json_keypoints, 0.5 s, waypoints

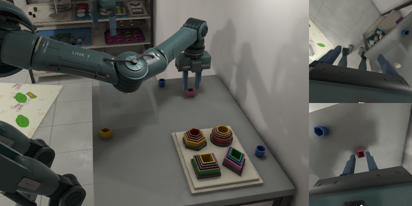R 588 -350 45, -1 -1 -100, 86 -50 0, 32. L 466 -5 188, 0 0 -100, 0 -100 0, 110. Base. Camera -98 -948 612, 53 62 -58, 76 -65 0
{"right": {"points": [588.3, -349.5, 165.4, 565.2, -337.4, 45.4, 610.1, -363.4, 45.4]}, "left": {"points": [465.5, -5.1, 307.6, 465.6, -70.1, 187.6, 465.6, 59.9, 187.6]}, "base": [0.0, 0.0, 0.000]}

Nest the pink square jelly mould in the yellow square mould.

{"right": {"points": [590.8, -349.2, 154.6, 571.3, -338.8, 34.7, 609.0, -361.3, 34.6]}, "left": {"points": [465.7, -5.0, 307.5, 465.7, -70.0, 187.5, 465.7, 60.0, 187.5]}, "base": [-0.1, 0.0, 0.000]}
